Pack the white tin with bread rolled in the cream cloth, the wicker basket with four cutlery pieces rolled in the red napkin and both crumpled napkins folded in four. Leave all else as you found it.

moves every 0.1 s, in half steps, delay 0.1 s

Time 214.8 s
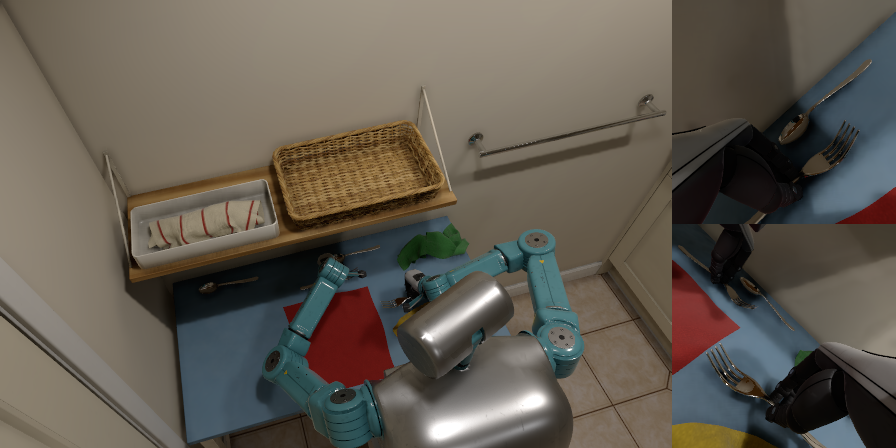C552 R545839441500600500473500596002t516537625i521554626m504555625e621781440 L483845462500600500531500405003t515464624i521447626m504445625e456814376

Lt501487496i499508497
hold
Li500509497m500504498
Rt501514495m500497499
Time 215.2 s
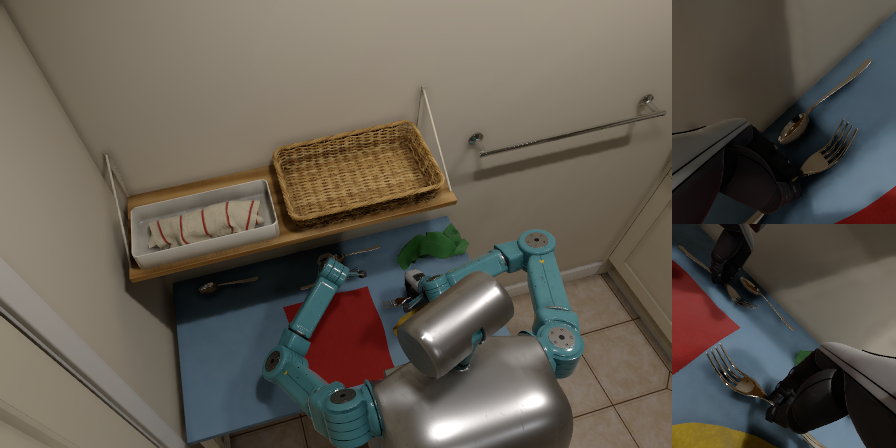C552 R545839441500600500473500596002t516537625i521554626m504555625e621781440 L483845462500600500531500405002t515463624i521447626m504445625e456814376

hold
hold
L500496500
L500492500
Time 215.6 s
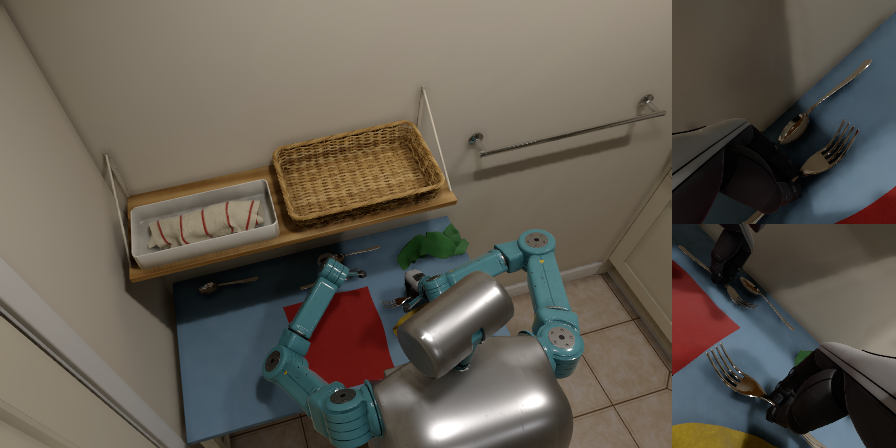C552 R545839441500600500473500596002t515537625i521554626m504556626e621781440 L483845462500600500531500405002t515463624i522447626m504445625e456814376

L500486500
L498486499
L500484497
L500482497
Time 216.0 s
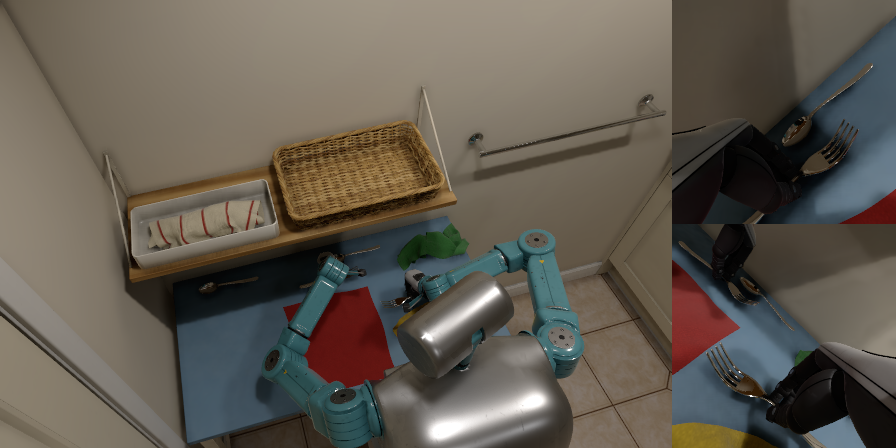C552 R545839441500600500473500596002t515537625i521554626m504556626e621781440 L483842462500600500531500405002t515463624i522447626m504445625e455813377

L499482494
Rt502514495m500496498 L498484489
L500484487
L500486487
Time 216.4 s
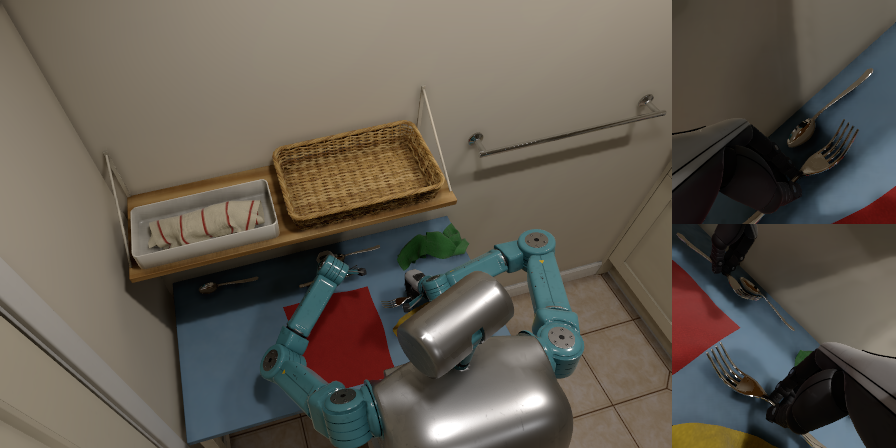C552 R545839441500600500473500596002t515537625i521554626m504555625e621781440 L482839460500600500531500405002t515463624i522447626m504445625e454813376

L498488489
L498490489
hold
L500498497
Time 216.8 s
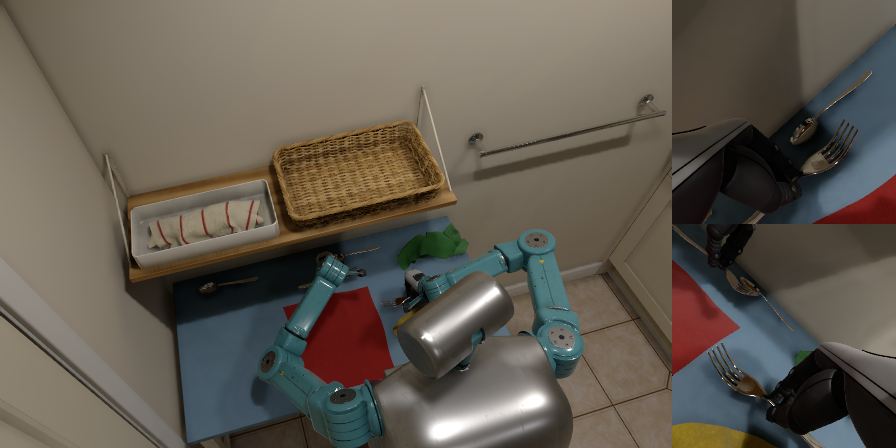C552 R545839441500600500473500596002t515537625i521554626m504555625e621781440 L482837458500600500531500405002t515463624i522447626m504445625e453812375

hold
hold
Le489486502
Le472466504
Le462450507
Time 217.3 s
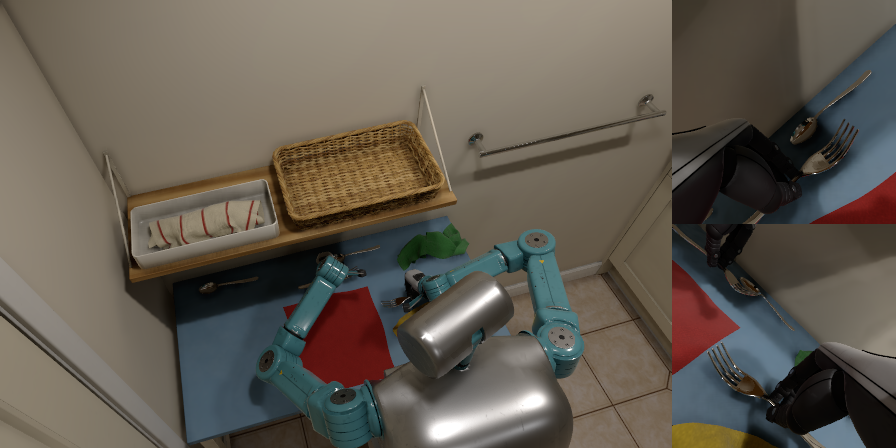C552 R545839441500600500473500596002t515537625i521554626m504555625e621781440 L482837458500600500531500405002t515463624i522447626m504445625e450809376

Le464444508
Le470444507
Le474444508
Le477442508
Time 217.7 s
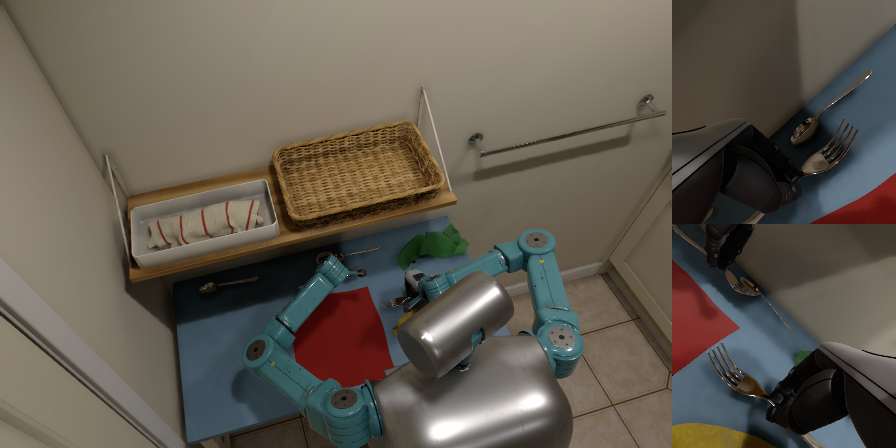C552 R545839441500600500473500596002t515537625i521554626m504555625e621781440 L482837458500600500531500405002t515463624i522447626m504445625e444798377

Le480442510
Le487450508
hold
Lt502487496i498509496
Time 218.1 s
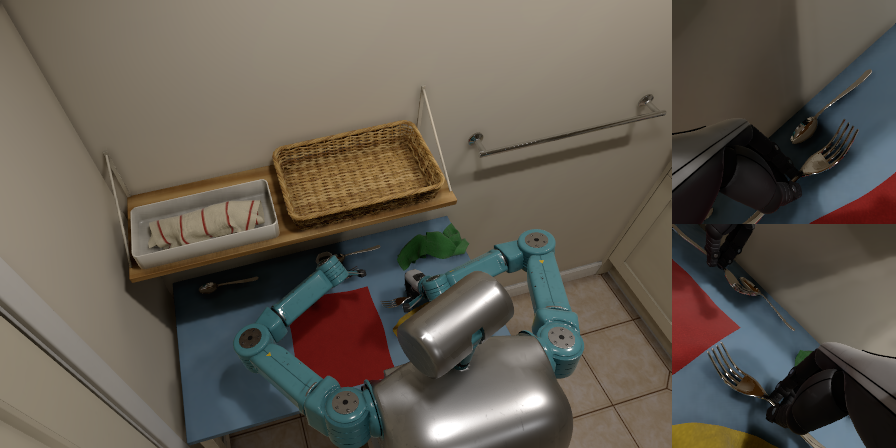C552 R545839442500600500473500596002t515537625i521554626m504555625e621781440 L482837458500600500531500405002t515463624i522447626m504445625e441788379

hold
hold
hold
L504500478
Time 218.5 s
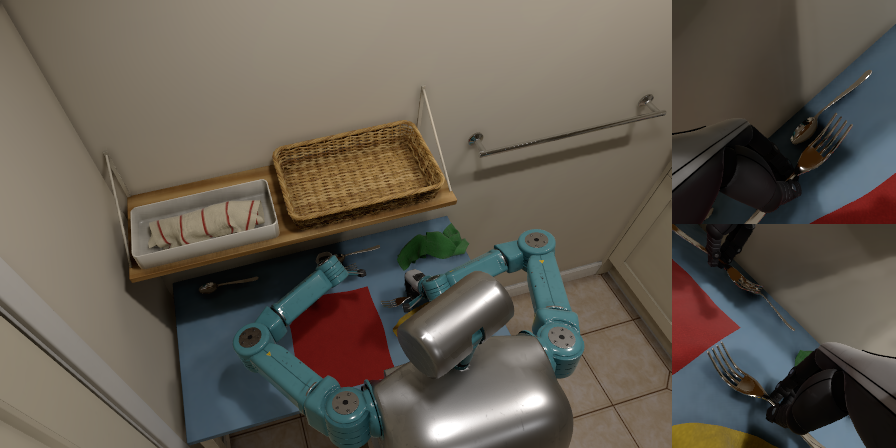C552 R545839441500600500473500596002t515537625i521554626m504555625e621781439 L482837457500600500531500405000t516457622i520451624m504448623e441788379

L507500458500502500500t500493498i500506498m500502500
L507500448500504500500t500504502i501497501m500499502
L507500448t500501502m500501502
L506500445t501499501e479496474
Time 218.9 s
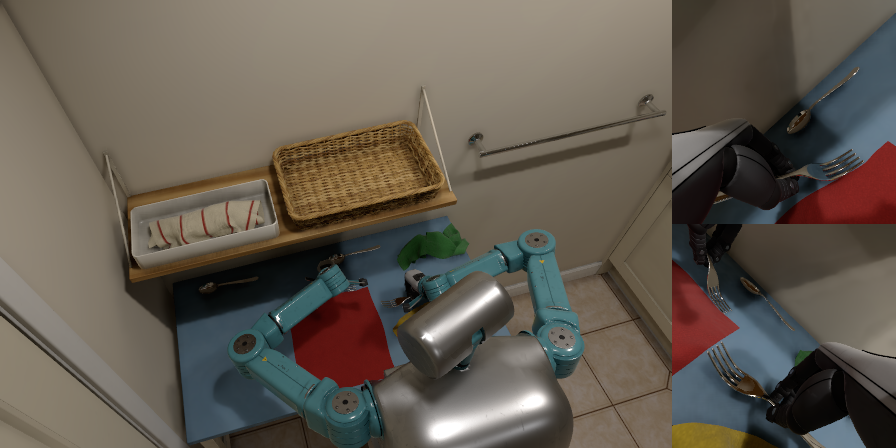C552 R545839441500600500473500596002t515537625i521554626m504555625e621781439 L484837448500600500529500404000t514460624i521448625m504448625e437789373

L506498445500502500500t501499500i500502500m500500499
L508498443500504500500t501496498i499505498m500500499
L508500443t501494498i499507498m500501499
L508500446498502499500t501496498i500504498
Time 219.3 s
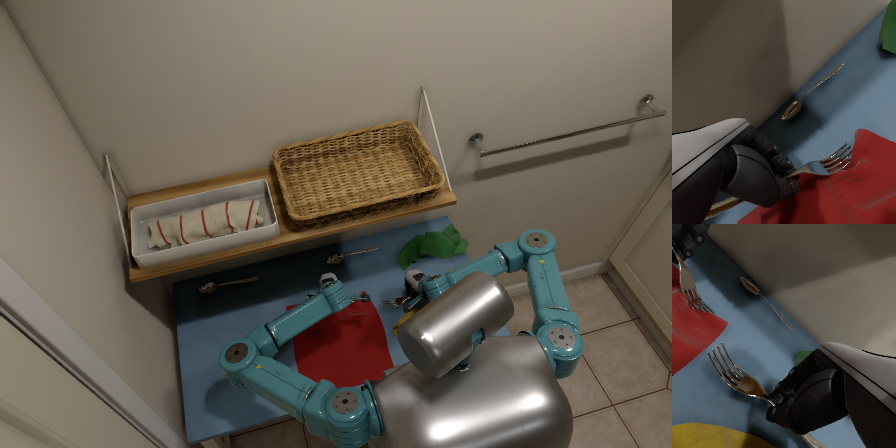C552 R545839441500600500473500596002t515537625i521554626m504555625e621781440 L485836436500600501528501404000t515459624i521449625m504449624e433789367

L507502448497502500500i500504499
L506500452t501496499
L505502456
L504506461
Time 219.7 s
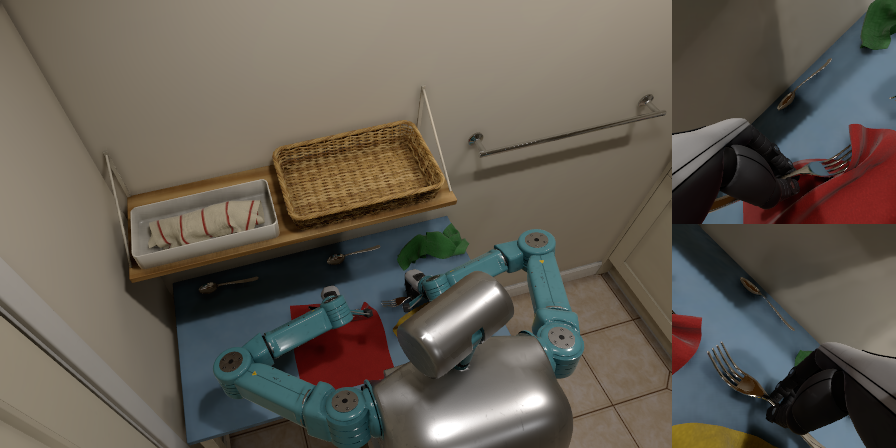C552 R545839441500600500473500596002t515537625i521554626m504555625e621781440 L486837426500600500527500404000t515459624i521449626m504450624e430789363

L504512465e490498483
L502516474
L503518482
L502518491
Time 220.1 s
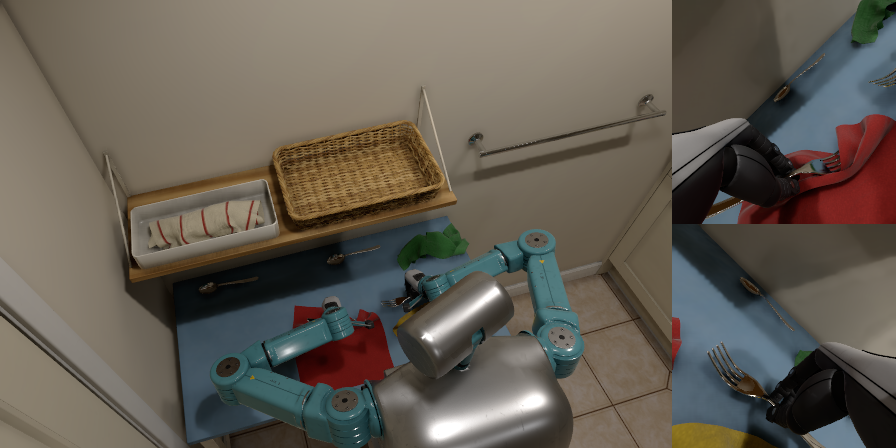C552 R545839441500600500473500596002t515537625i521554626m504555625e621781440 L487840420500600500527500404000t515459624i521449626m504450624e429790360

L500514497
L500512500
L500512500
L500510500
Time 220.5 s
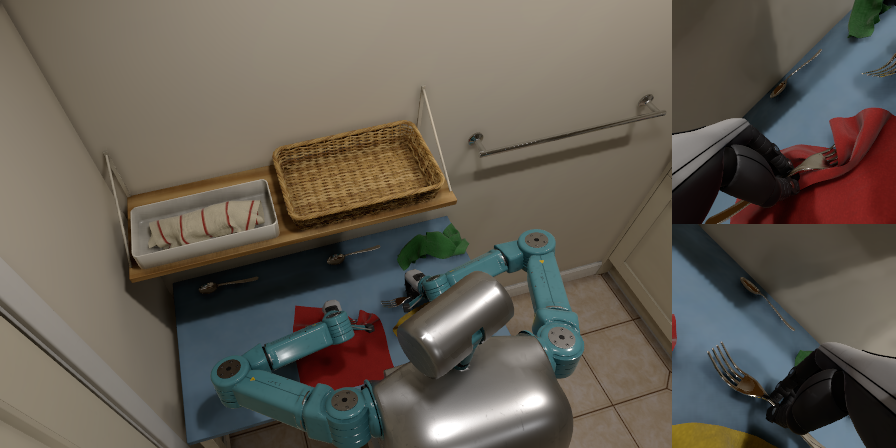C552 R545839441500600500473500596002t515537625i521554626m504555625e621781440 L487842420500600500527500404000t515459624i521449626m504450624e430791359

L500508500500502500500
L500508500
L500508500
Lt501495498i499504498m500501500
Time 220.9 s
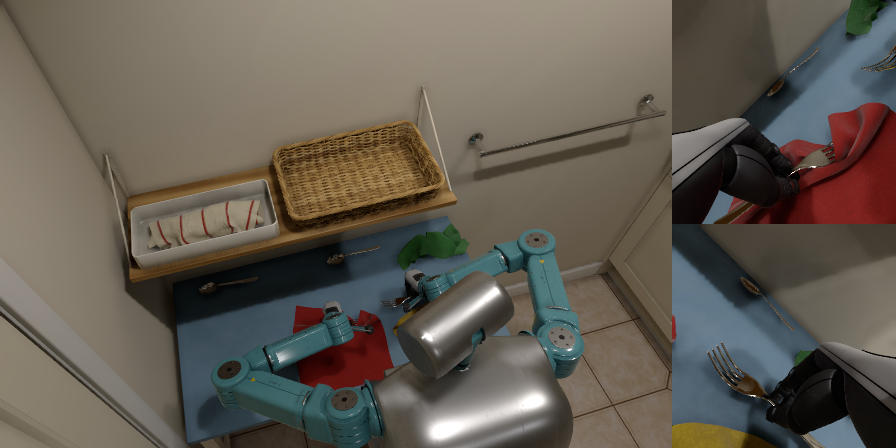C552 R545839441500600500473500596002t515537625i521554626m504555625e621781440 L487844420500600500526500403000t515459624i521449626m504450624e430792359

hold
Li500505498
hold
Lt501494498
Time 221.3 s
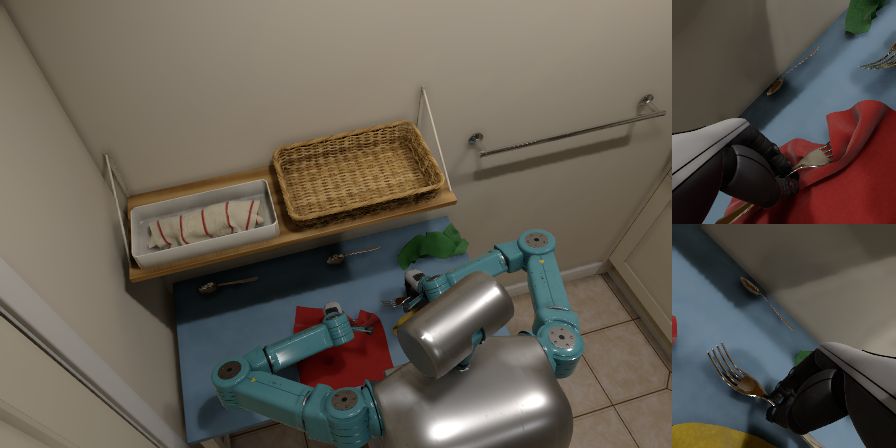C552 R545839441500600500473500596002t515537625i521554626m504555625e621781440 L487844420500600500526500403000t515459624i522449625m504450625e430792359

L500500500
Lt501498499i499501499m500498500
Lt501503500i500496500m500494500
Lt500506501i500493500m500492501
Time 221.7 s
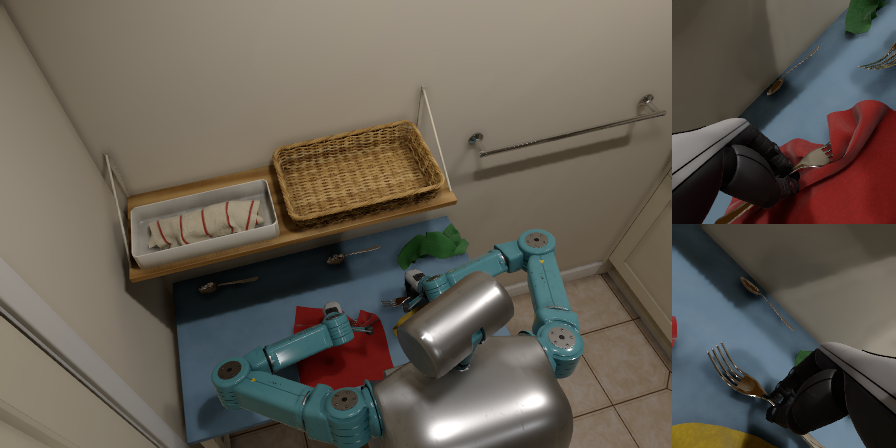C552 R545839441500600500473500596002t515537625i521554626m504555625e621781440 L487844420500600500526500403000t515459623i521448625m504448624e430792359

hold
hold
Lt500504500i500496500m500497500
Lm500497500
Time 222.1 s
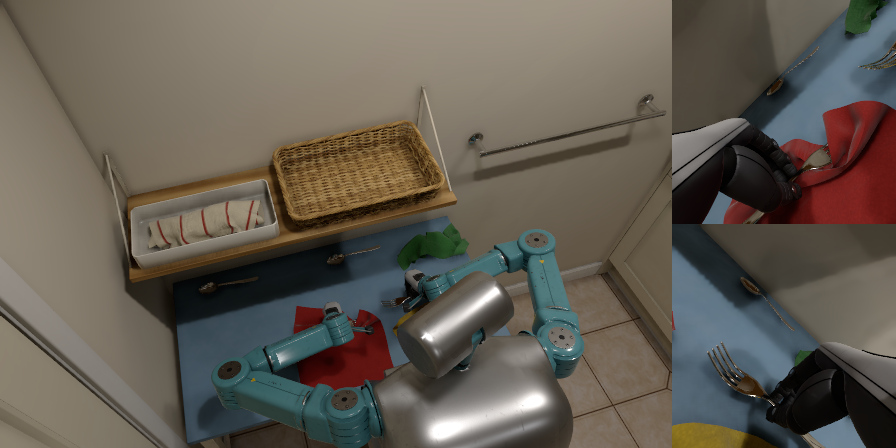C552 R545839441500600500473500596002t515537625i521554626m504555625e621781440 L487844420500600500526500403010t515466624i522441625m504441625e430792359

L499500502
hold
Lt500503500i499497500m500497500
hold
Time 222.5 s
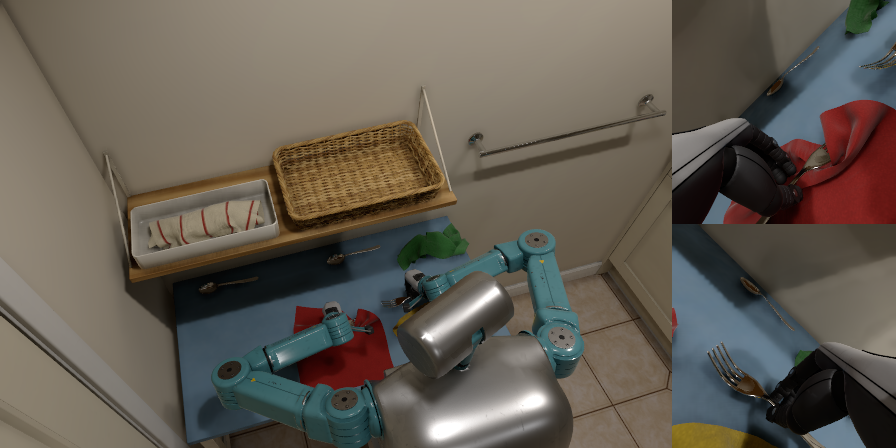C552 R545839441500600500473500596002t515537625i521554626m504555625e621781440 L487844420500600500526500403014t515468624i521439625m504438625e430792359

hold
hold
Lt501501500i500499500m500499500
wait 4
L500496500
L498490499
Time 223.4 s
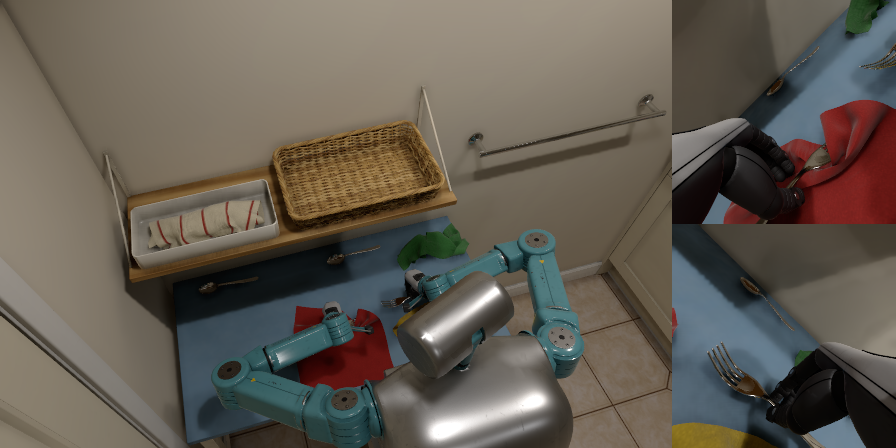C552 R545839441500600500473500596002t515537625i521554626m504555625e621781440 L487844420500600500526500403019t515470624i521436625m504436625e430792359

L497480500
L494472501
L492470501
L488472503
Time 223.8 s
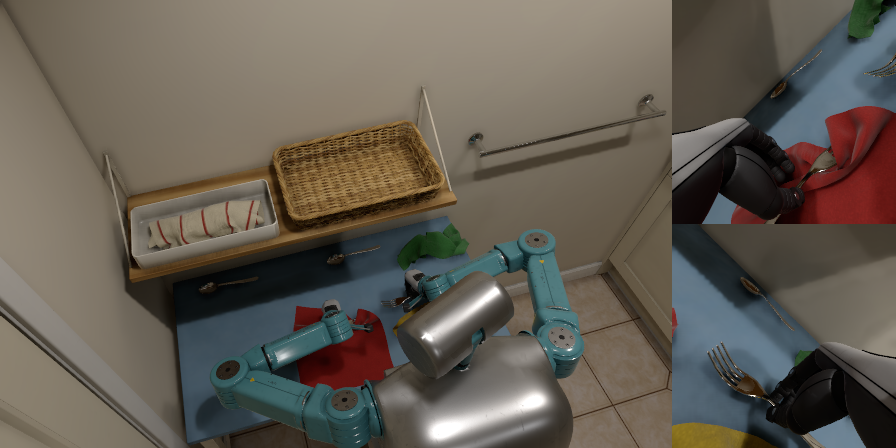C552 R545839441500600500473500596002t515537625i521554626m504555625e621781440 L486840420500600500526500403019t515470624i521436625m504436625e429790358

L476478505
L464482508
L449484514503500500500
L436484519
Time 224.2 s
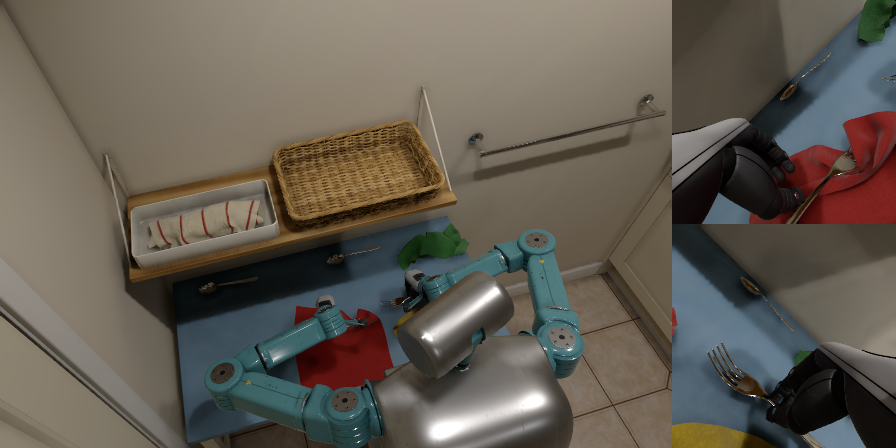C552 R545839441500600500473500596002t515537625i521554626m504555625e621781440 L480835421500600500526500403019t515470624i521436625m504436625e426786353

L423486522503500500500
L414488525503500502500
L401490528503500502500e485474454
L408494526504502501500e490476463
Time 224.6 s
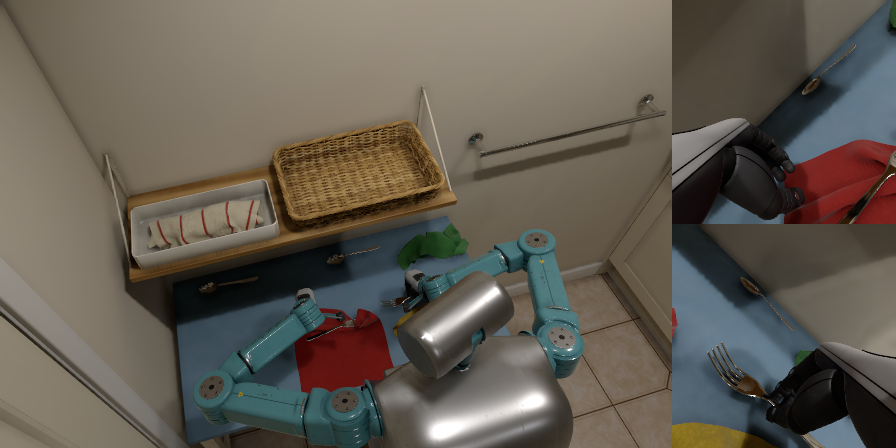C552 R545839441500600500473500596002t515537625i521554626m504555625e621781440 L464832426499600502526502403019t515470624i521436625m504436625e422781344

L446496515
L484498505
hold
hold
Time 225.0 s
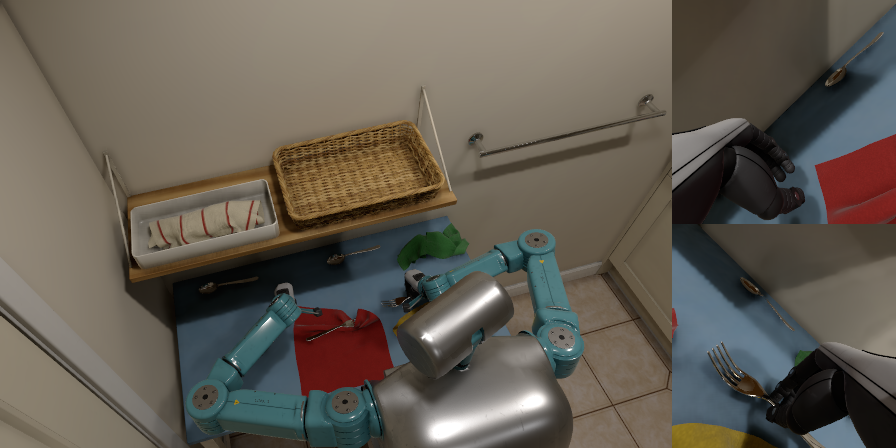C552 R545839442500600500473500596002t515537625i521554626m504555625e621781440 L454832429499600504525504403019t515470624i521436625m504436625e422779341

R498488499
R498476499 L500500497
R498470499
R498470496 L498500499
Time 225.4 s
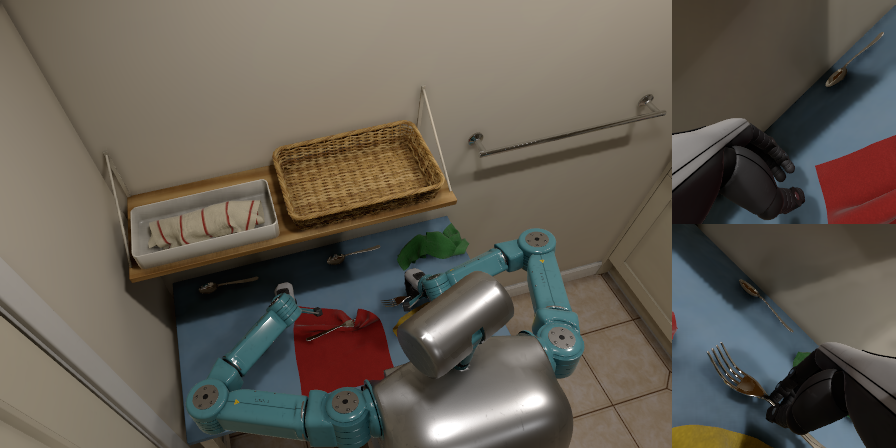C552 R545836441500600500473500596002t515537625i521554626m504555625e621779440 L454832429499600504525504403019t515470624i521436625m504436625e422779341

R496472495
R495474496m500495497 L497500500
R494478495
R492480494 L498500499
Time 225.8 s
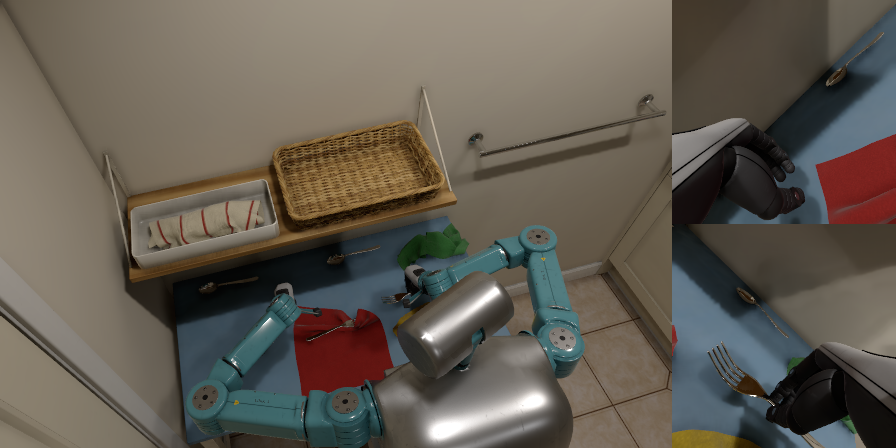C552 R544830441500600500474500596002t515537625i521554626m504555625e620777440 L453832429499600504525504403019t515470624i521436625m504436625e422779340

R490486493 L498500499
R487490490 L498498499
R479494484
R471496478e460496503 L498500499
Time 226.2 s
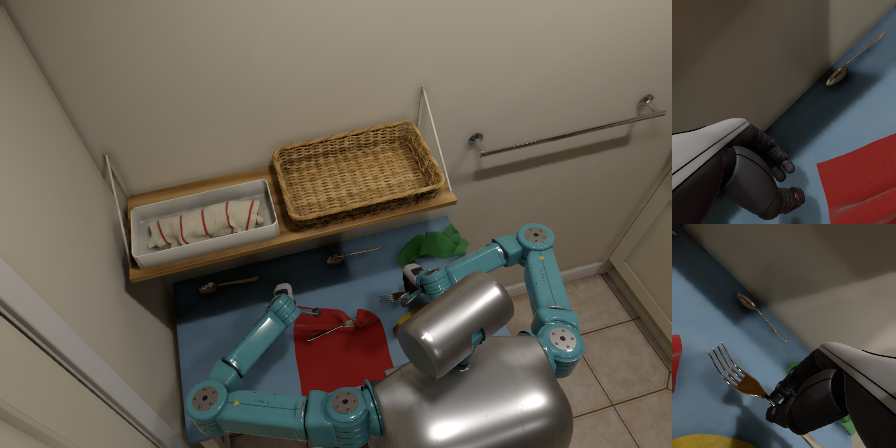C552 R541827438500600500473500596002t516537625i521554626m504555625e616776441 L453831429499600504525504403019t515470624i521436625m504436625e422779340

R460498473e446496502 L498500499
R450498467e434500498 L497500500
R438496459e422504494 L497498500
R430496453t501514495m501497499e410504487 L497500498
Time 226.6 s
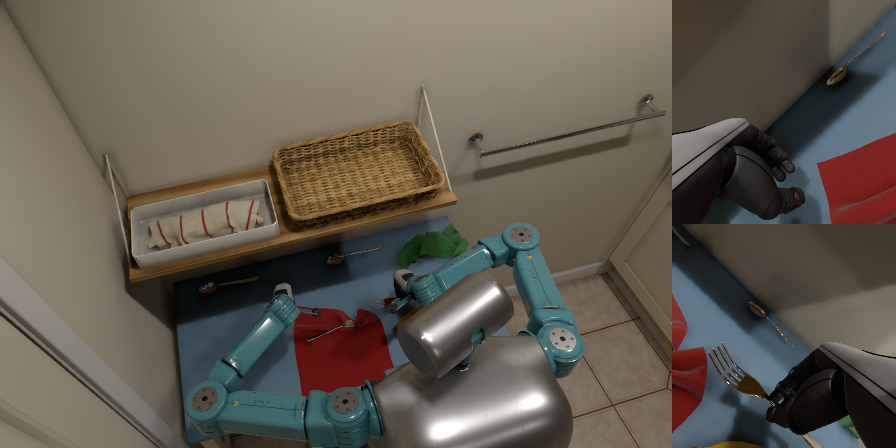C552 R533827433500600500474500596002t516537625i521554626m504555625e603776440 L452831429499600504525504403019t515470624i521436625m504436625e421779340

R424498451e406504482 L497500498
R421498448e406494475
R421498448e407490467 L497498500
R421498448e412494464
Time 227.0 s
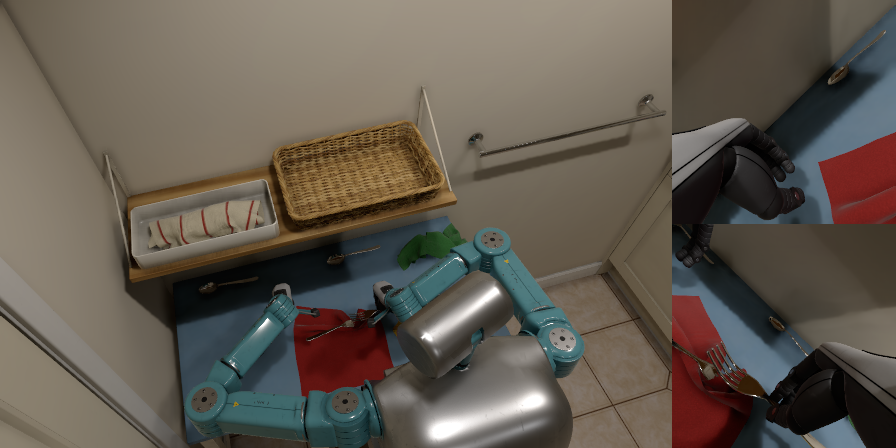C552 R517826422500600500474500596002t515537625i521554626m505556625e583775435 L452831428499600504525504403019t515470624i521436625m504436625e421778339

R429500451e422502461 L497500498
R435500456e433502462
R445500464 L497498498
R456504469
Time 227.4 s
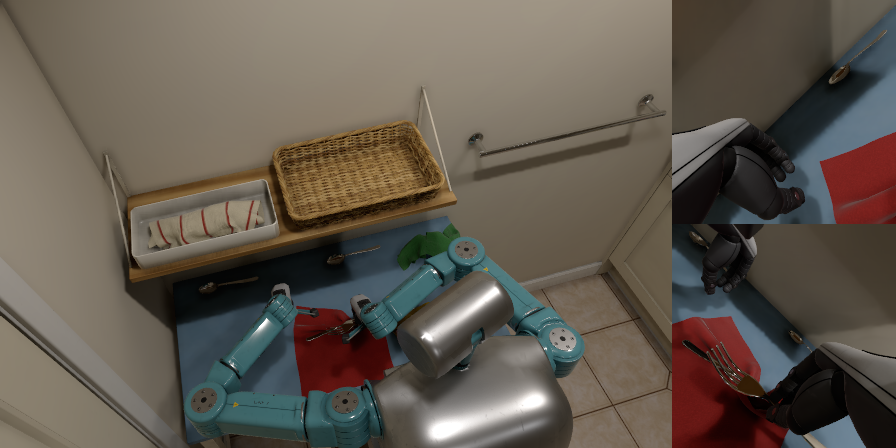C552 R502826412501600500474500596002t515537625i521554626m505556625e568775427 L451831428499600504525504403019t515470624i521436625m504436625e421778339

R460510473 L497500500
R464518475 L497500500
R470522480 L496498499
R479522484
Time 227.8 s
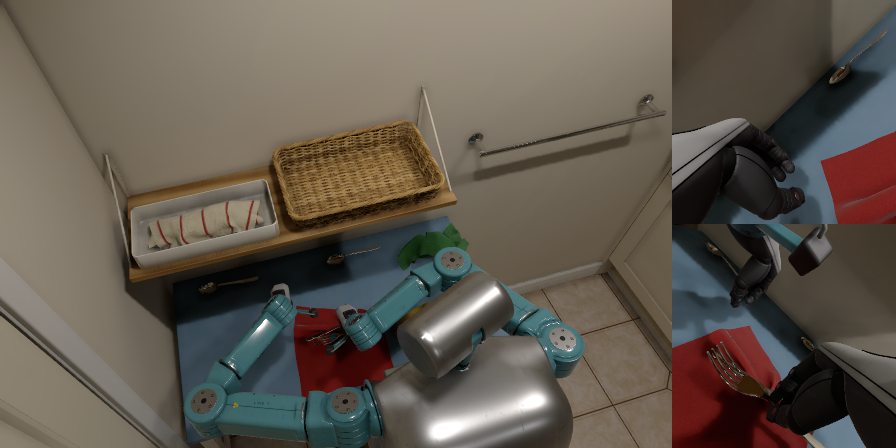C552 R494829406500600500474500596002t515537625i521554626m505556625e561778422 L451831428499600504525504403019t515470624i521436625m504436625e421778338

R489522492 L498500499
R495522496e498520493 L498500499
R500520500e502524497 L498500499
R502518501e502526497 L498500499
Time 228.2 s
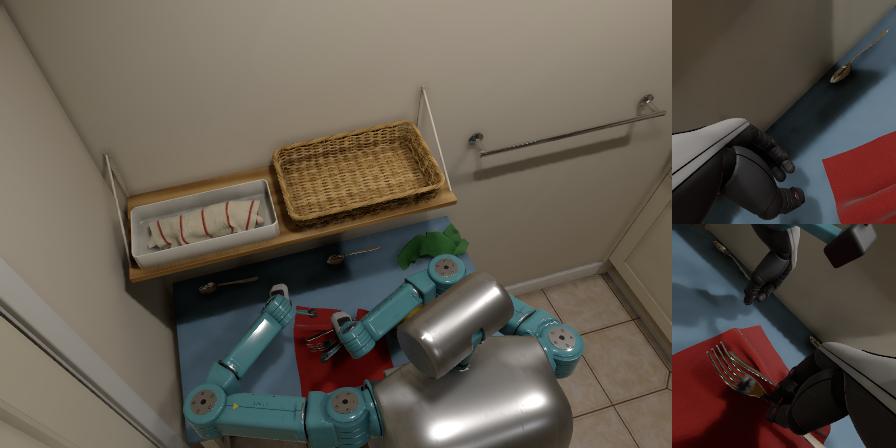C552 R491834405500600500473500596002t515537625i521554626m505556625e560781420 L450831428499600504525504403019t515470624i521436625m504436625e421778338

R502518501e504526498 L498500499
R500518500e502522497
R500516500e504524495 L498498499
R500518500e504524495
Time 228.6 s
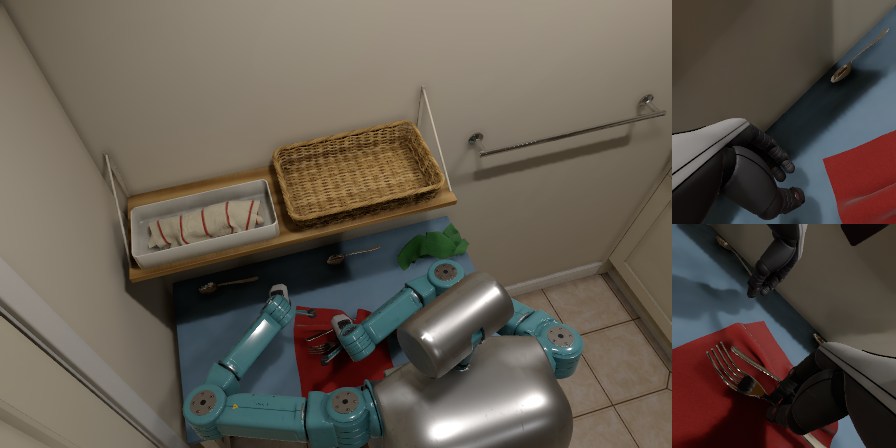C552 R491837405500600500473500596002t515537625i521554626m505556625e560786419 L450831428499600504525504403019t515470624i521436625m504436625e421778337

R500516500e504524495 L498500499
R500516500e504522495 L497500500
R500516500e505522494
R500516500e505522494
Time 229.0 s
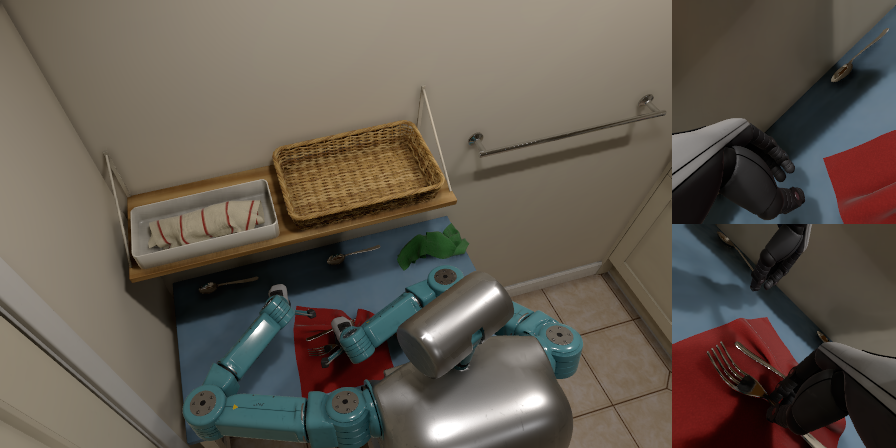C552 R491841405500600500473500596002t515537625i521554626m505556625e561791418 L449831428499600504525504403019t515470624i521436625m504436625e421778337

R500516500e503522492 L498500499
R500514500e502520494
R500508500 L498500499
R500504500
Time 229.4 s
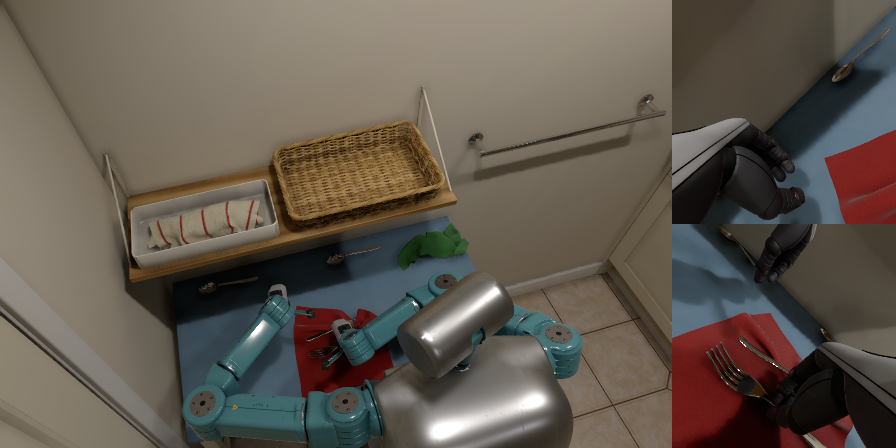C552 R491844405500600500473500596002t515537625i521554626m505556625e562795417 L449831427499600504525504403019t515470624i521436625m504436625e421778337

hold
hold
hold
L504500501500510500500
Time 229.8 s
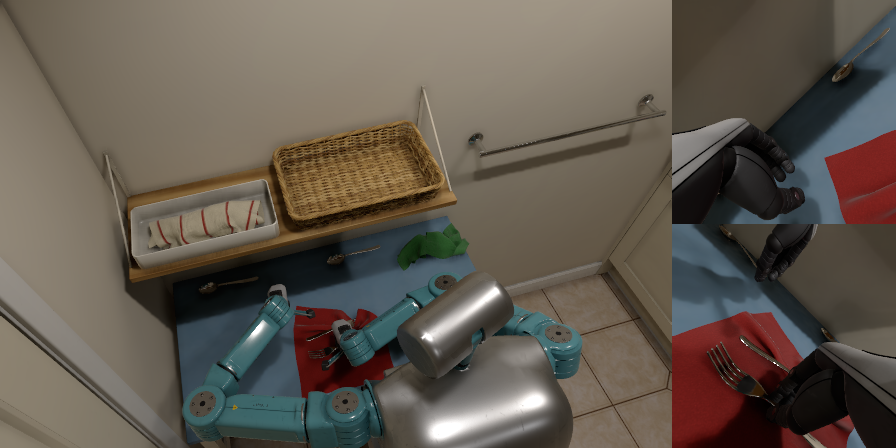C552 R491844405500600500473500596002t515537625i521554626m505556625e562795417 L449831427499600504525504403019t515470624i521436625m504436625e421778337

L508502503502522501500
Rt503514495m500496498 L508502503504528501500
L509502502504530501500
L510502503503532500500
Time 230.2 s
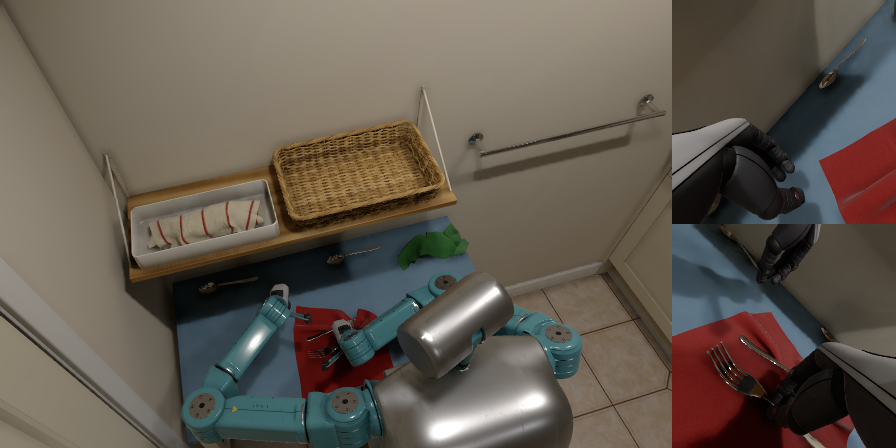C552 R491844405500600500473500596002t516537624i521554626m504555625e562795417 L451831428499600506507506400019t515470624i521436625m504436625e421777335

L513504502504534498500
L515504504504534498500
R500500500 L516504505506536499500
L518504506506536499500
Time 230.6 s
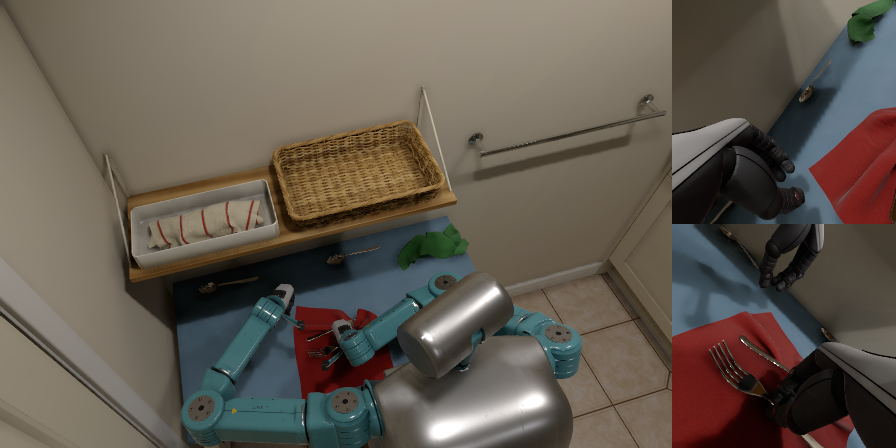C552 R491844405500600500473500596002t516537624i521554626m504555625e562795417 L454832429502600509482509402019t515470624i521436625m504436625e421777334

L519506504506538499500
L521508506504540498500
L524508505505540496500
L525508506507538498500
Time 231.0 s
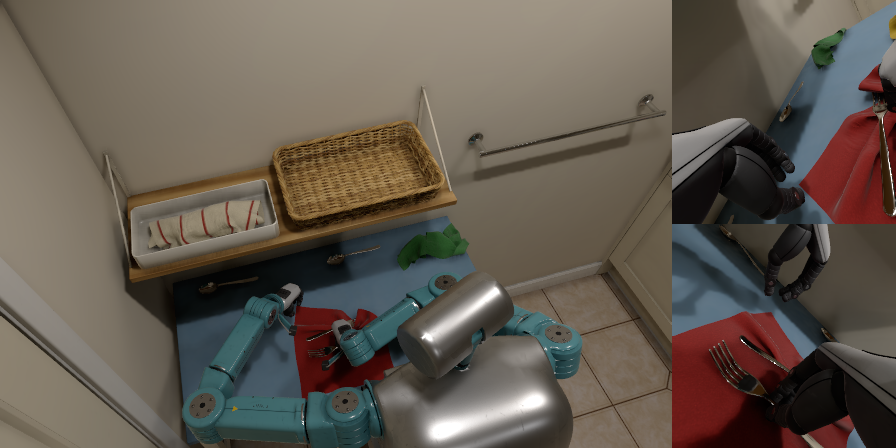C552 R491844405500600500473500596002t516537624i521554626m504555625e562795417 L459833430507599511455513411019t515470624i521436625m504436625e421778337

L525508506507538498500
L527508508505538496500
R500502500 L527508508505536496500e505512526
L530510507505534496500e506510529
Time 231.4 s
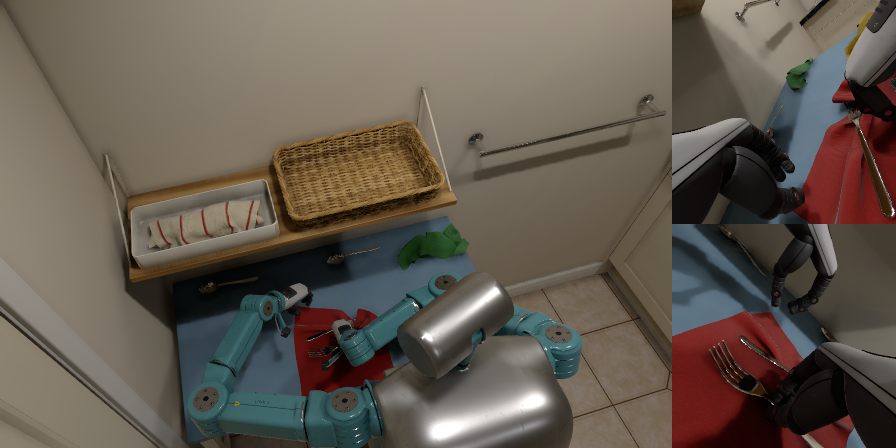C552 R491844405500600500473500596002t516537624i521554626m504555625e562795417 L464835432512598513434518427019t515470624i521436625m504436625e422781342

Rt501514495 L530510507505532496500
L530512507505530496500
L531512506504528495500
L531512506504524495500
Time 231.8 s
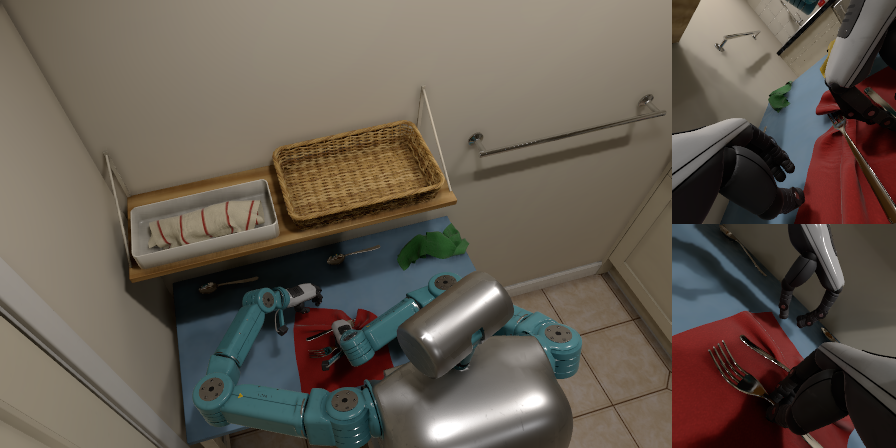C552 R491845405500600500473500596002t516537624i521554626m504555625e562795417 L471837433518597513420522444019t515470624i521436625m504436625e424785348

L530512507504522495500
L528512506504520495500
L528512506502518494500
L525510506502516494500
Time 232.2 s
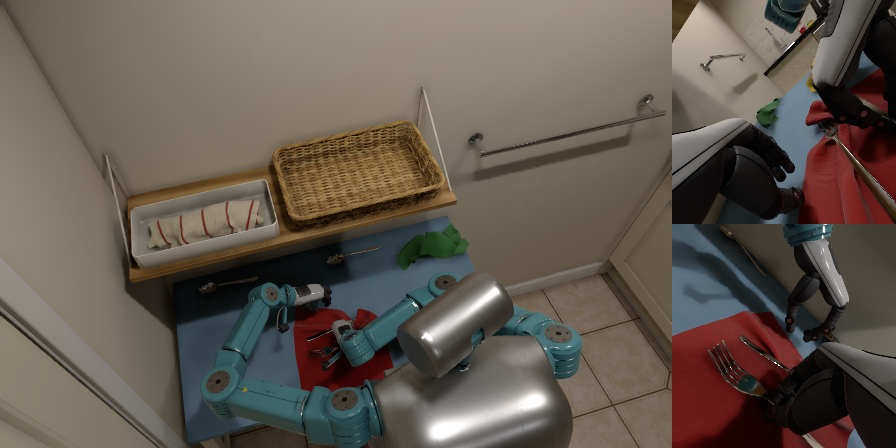C552 R491845405500600500473500596002t516537624i521554626m504555625e562795417 L477839434524596512414527457019t515470624i521436625m504436625e426789353

L524510505502516494500
L525512504501514496500
L524510505501512496500
L515504504501508498500
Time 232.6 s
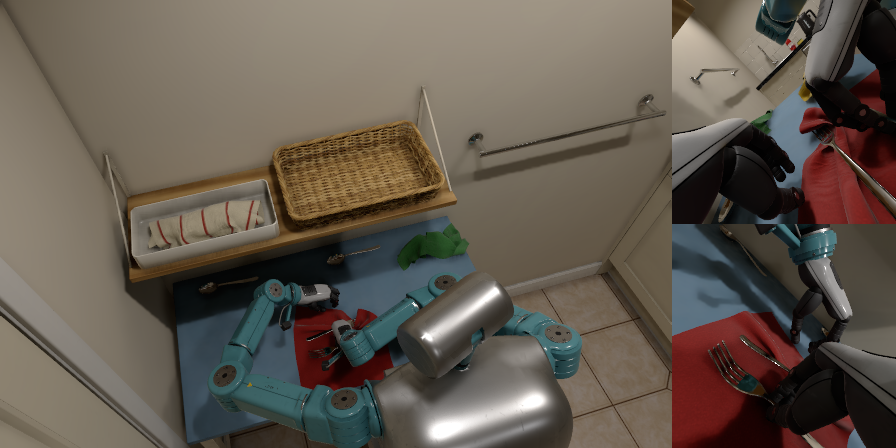C552 R491845405500600500473500596002t516537624i521554626m504555625e562795417 L483842435529595510411531467019t515470624i521436625m504436625e429792358

L504502501
hold
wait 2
L500504500
L500506500
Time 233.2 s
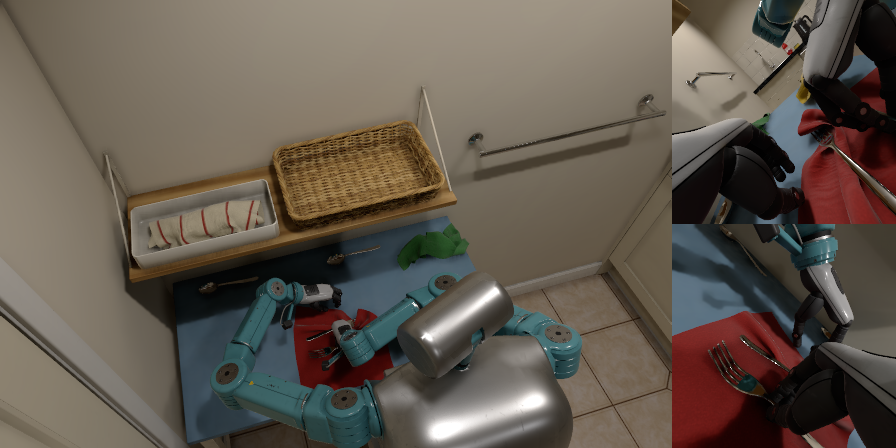C552 R491845405500600500473500596002t516537624i521554626m504555625e562795417 L483842435529595510410531468019t515470624i521436625m504436625e430793358

L500508500
L498506499
L498506499
L500506500
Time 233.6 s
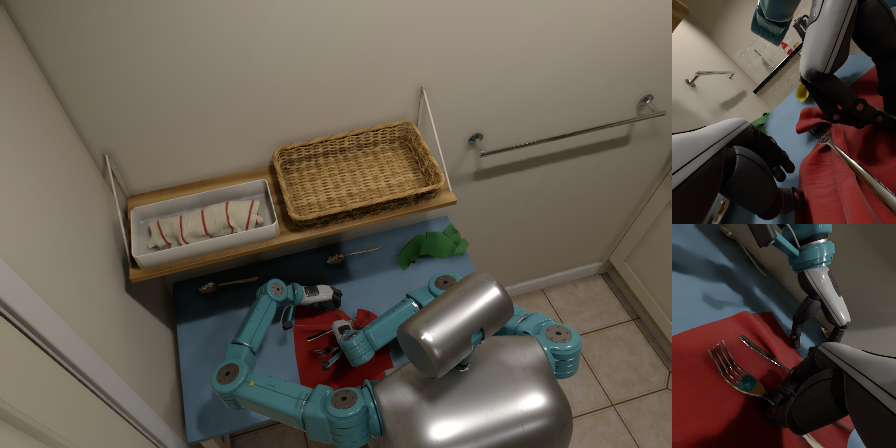C552 R491845405500600500473500596002t516537624i521554626m504555625e562795417 L483843435529595510410531468019t515470624i521436625m504436625e430793358

L500508500
L500508500
L500500500
Lt499502501
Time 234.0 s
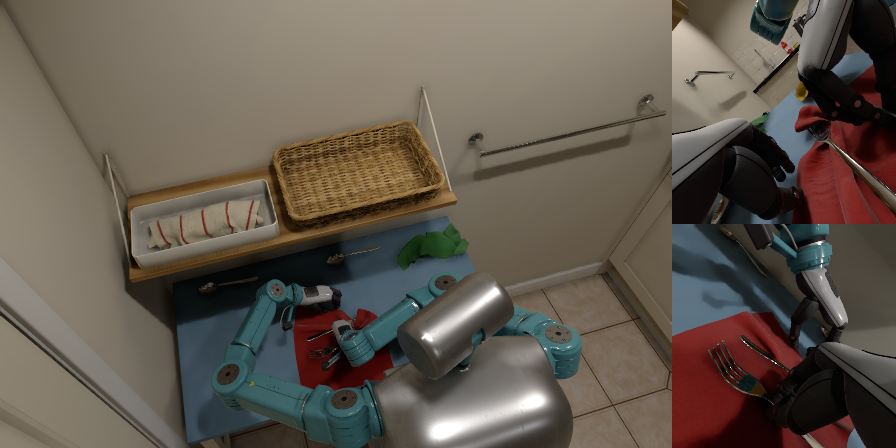C552 R491845405500600500473500596002t516537624i521554626m504555625e562795417 L483844435529595510410531468018t516469624i521436625m504436625e430794358

hold
Lt499502501
Lt499502500
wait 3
L500502500
Lt500502501
L499504502
L495504506
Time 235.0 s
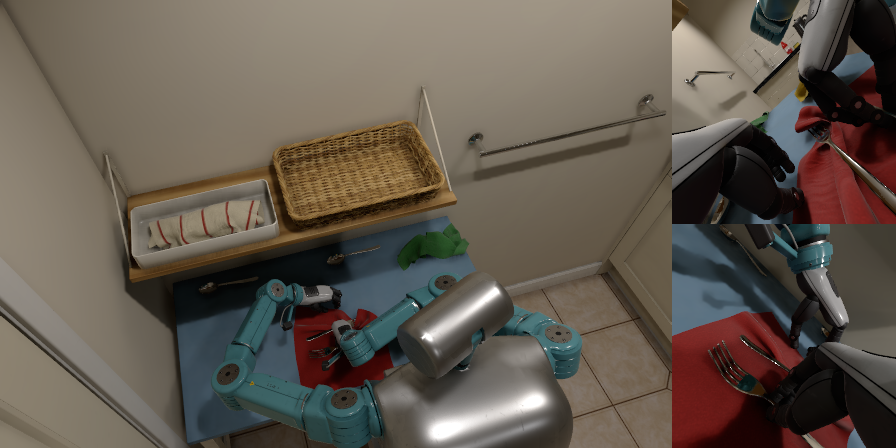C552 R491845405500600500473500596002t516537624i521554626m504555625e562795417 L483844435529595510410531468019t515470624i521436625m504436625e430794358

L490504510t499503500
L488502513t498504500
L485502514
L485502514t498504501
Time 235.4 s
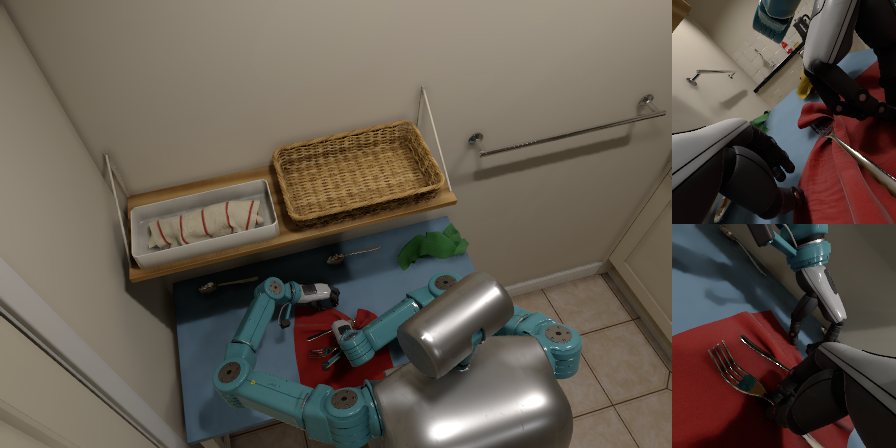C552 R491845405500600500473500596002t516537624i521554626m504555625e562795417 L480844438529595510410531468019t515470624i521436625m504436625e431794360

L486502512t498504501
L488502513
L485504514
L485502514
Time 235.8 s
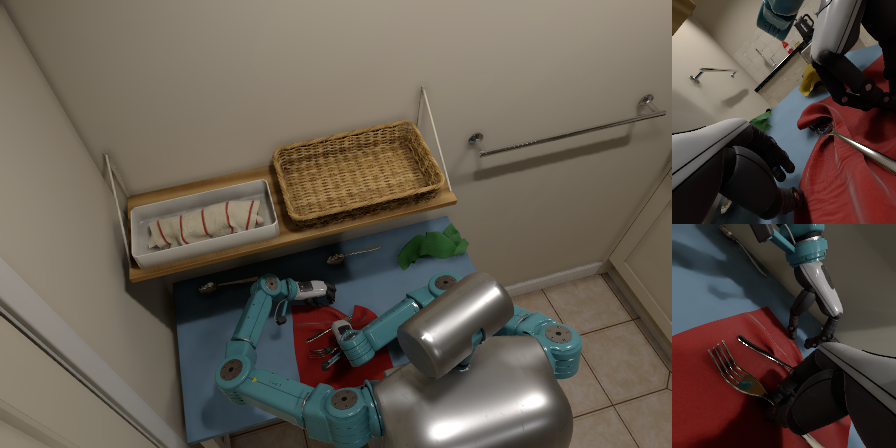C552 R491845405500600500473500596002t516537624i521554626m504555625e562795417 L478844440529595510410531468019t515470624i521436625m504436625e432794362

L485502514
L486502515t498505501
L488502513
L486502512
